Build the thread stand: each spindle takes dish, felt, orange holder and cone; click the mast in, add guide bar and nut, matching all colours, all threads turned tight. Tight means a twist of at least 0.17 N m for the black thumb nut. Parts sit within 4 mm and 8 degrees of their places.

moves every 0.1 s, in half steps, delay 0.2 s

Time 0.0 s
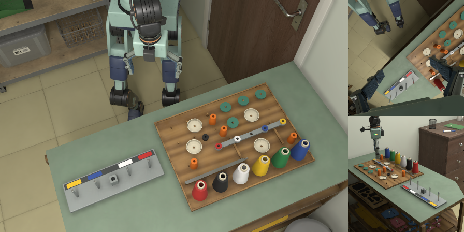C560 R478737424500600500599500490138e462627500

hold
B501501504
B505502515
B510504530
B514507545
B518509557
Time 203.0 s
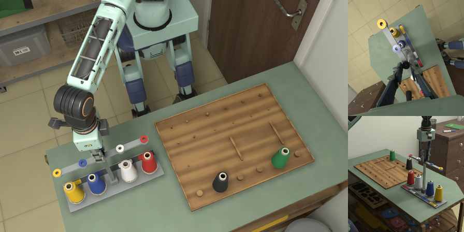C560 R440737354500600501494499600024e469653435

R500502500500608500500
R501502498500610500500
R500502500500610500500
R500502500500610500500
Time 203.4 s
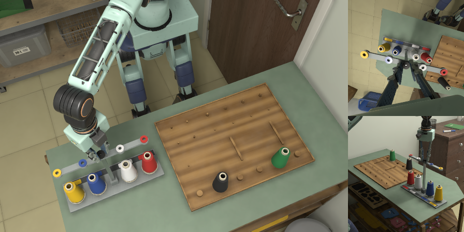C560 R440737354500600501569500572024e474655434

R500502500500608500500e522512491
R500502500500610500500
R501502498500610500500
R500502500500610500500
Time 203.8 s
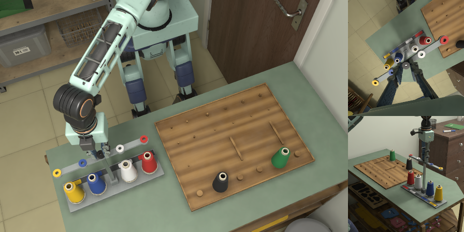C560 R440737354500600501600500498024e478657432

R500502500500608500500
R500502500501608498500e519518490
R500502500501610498500
R500502500500612500500
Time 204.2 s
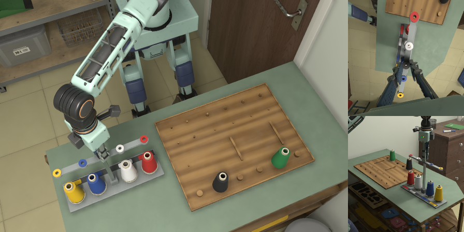C560 R440737354500600500567501426024e481659431

R500502500500610500500
R500502500500608500500
R500502500500608500500e518520487
R500502500500610500500
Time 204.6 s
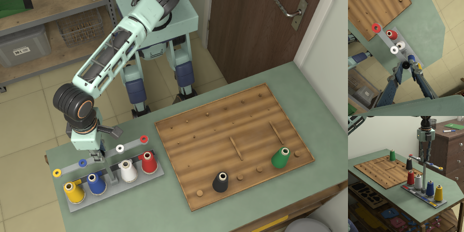C560 R440737354500600500491500400024e485662429

R500504500502610501500
R500504500500610500500
R500504500501610498500
R500504500501610498500e511522488
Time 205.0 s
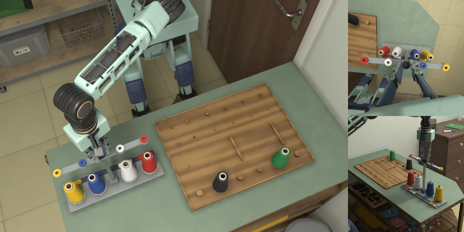C560 R440737354500600500421500438024e489666427

R500504500500602500500
R500504500502564501500
R500504500501524498500
R500504500500504500500
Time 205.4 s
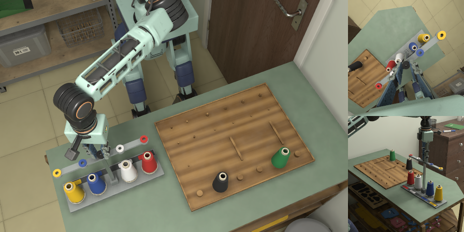C560 R440737354500600500401500513024e491669425

hold
hold
R500502500501498498510
R500502500501498498507
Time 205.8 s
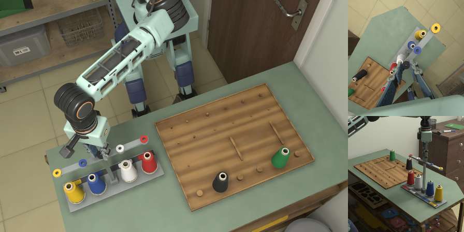C560 R440737354499600500403500524024e492670425

hold
hold
R498500499499492502500
R498500499499454502500
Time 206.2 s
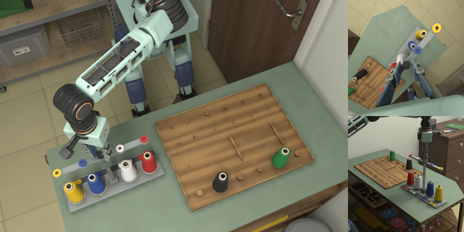C560 R440737354500600500403500524031e491670425

R500500500500414500500
R500500500500396500500e490488506
R500500500500390500500
R502500501500390500500
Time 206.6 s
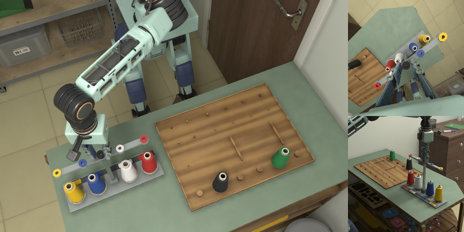C560 R440737354500600500400500491031e490668426

R500498500500392500500
R500500500500392500500
R500500500500390500500e490488506
R500500500500390500500
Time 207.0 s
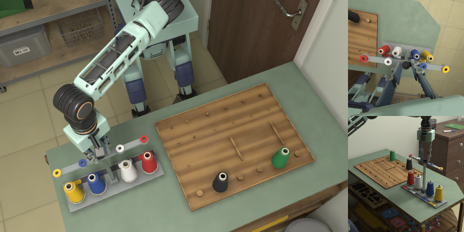C560 R440737354500600501439501421031e487665427

R500500500500390500500
R500500500500390500500
R500500500500390500500
R500500500500390500500
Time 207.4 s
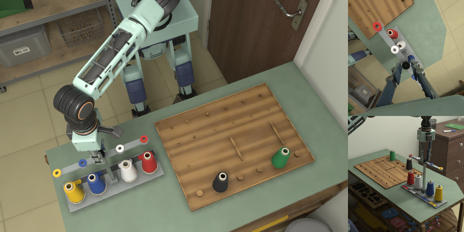C560 R440737354500600501516501401031e484662429

R500498500500392500500e486488509
R500500500500392500500
R500500500500392500500
R499500502500392500500
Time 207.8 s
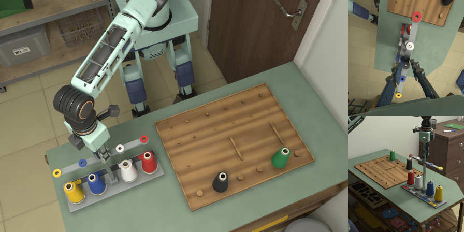C560 R440737354500600501583501445031e480659431

R500500500500390500500
R500500500500390500500e486492506
R500500500500392500500
R502500501500392500500
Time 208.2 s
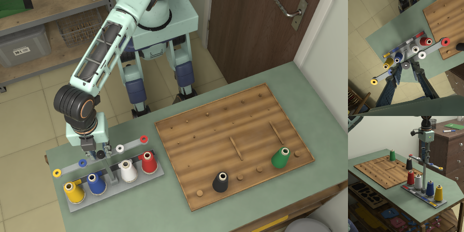C560 R440737354499600501597500523031e476656433

R500498500500392500500
R500500500500390500500
R500500500500392500500
R500500500500392500500e484496505
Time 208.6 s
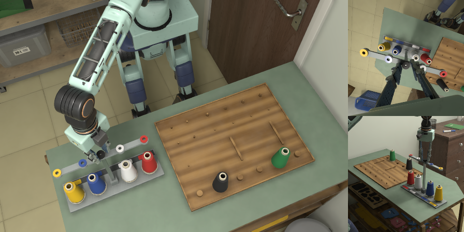C560 R440737354499600501549500587031e472654434

R500500500500392500500
R500500500500390500500
R500498500500398500500
R500498500500438500500
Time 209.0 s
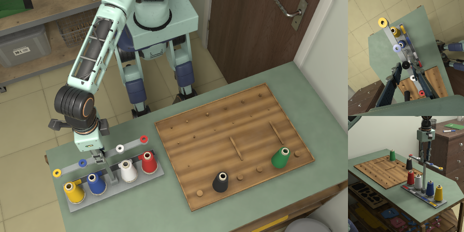C560 R440737354499600501471499596031e468653436

R500500500500478500500
hold
hold
R500500500500500500486
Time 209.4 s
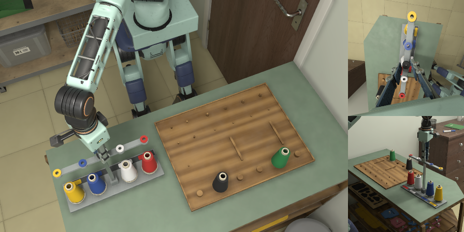C560 R440737354499600501429499570031e465652437

hold
hold
hold
hold
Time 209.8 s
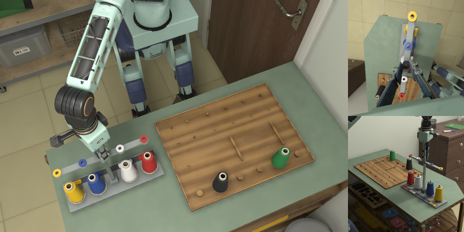C560 R440737354499600501429499570024e465652437

hold
R500500500500508500500
R500500500500546500500
R500500500500586500500
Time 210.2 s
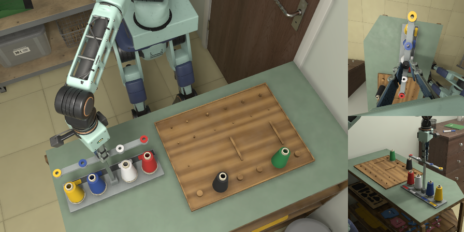C560 R440737354499600501429499570023e465652437

R500500500500604500500e524506492
R500500500500610500500
R500500500500608500500
R500500500500610500500
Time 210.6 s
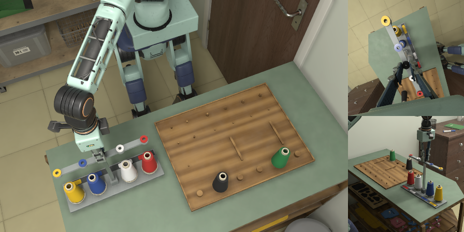C560 R440737354500600501484499599023e468653436

R500500500500608500500
R500500500500610500500
R500500500500608500500e525510491
R500500500500608500500
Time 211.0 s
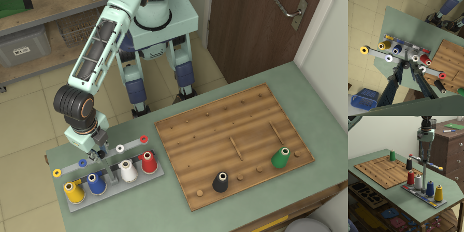C560 R440737354500600501562500579023e472654434

R500500500502608501500
R500500500500608500500
R500500500500610500500
R500500500500610500500
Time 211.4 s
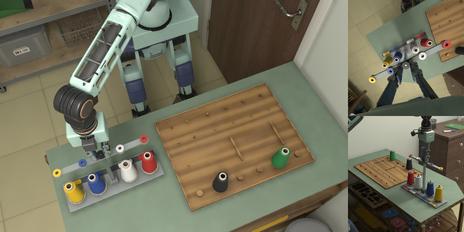C560 R440737354500600501600500509023e477656433

R500500500500608500500e522516489
R500502500500608500500
R500502500500610500500
R500502500500610500500
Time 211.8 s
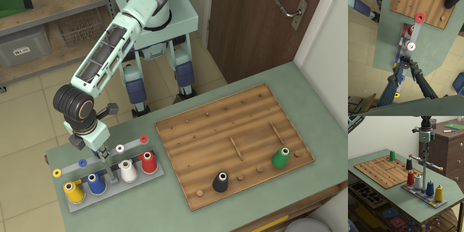C560 R440737354500600501575500434023e481659431

R500502500500608500500
R500502500500608500500e519518490
R500502500501610498500
R500502500500608500500
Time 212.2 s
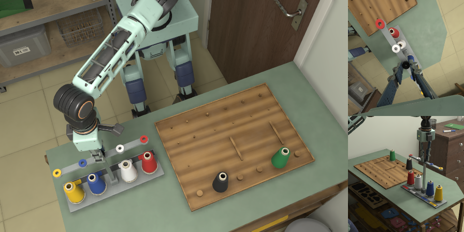C560 R440737354500600500503500400023e484661429

R500502500500608500500
R500502500500610500500e516518490
R500502500500610500500
R500502500502608501500
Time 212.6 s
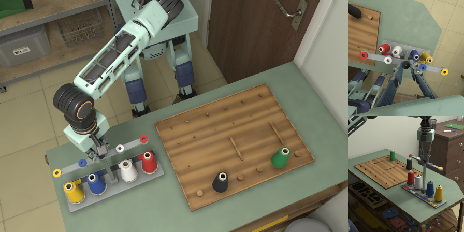C560 R440737354500600500429500430023e488665427

R500502500500608500500e513520489
R500502500500600500500
R500502500500564500500
hold
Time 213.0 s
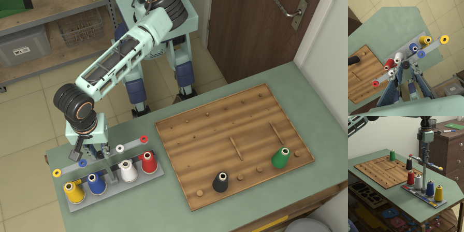C560 R440737354500600500400500503022e491669425

hold
hold
R500502500500500500510
R500502500500500500508
hold
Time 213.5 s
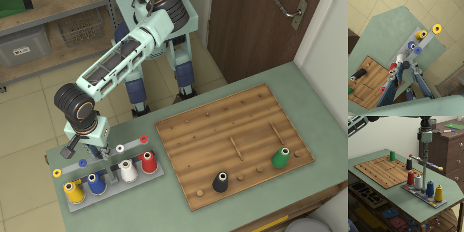C560 R440737354500600500402500522022e492670425

hold
R498500499500476500500
R498500499500432500500
R500498500500402500500e489488503
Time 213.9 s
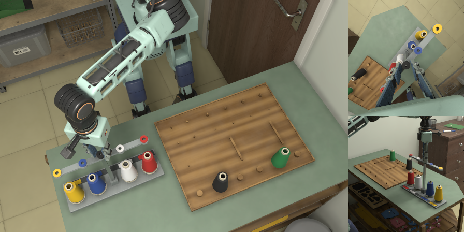C560 R440737354500600500402500522031e492670425

R502498501500392500500
R503500499500392500500
R500500500500392500500
R497498501500392500500
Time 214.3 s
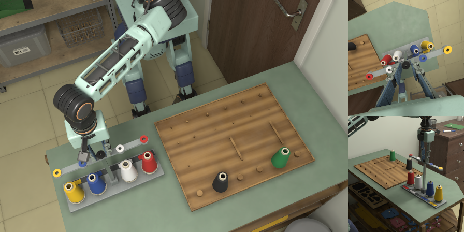C560 R440737354500600500409500459031e490667426

R500500500500392500500e489486508
R500500500500390500500
R500500500500392500500
R500498500498394499500
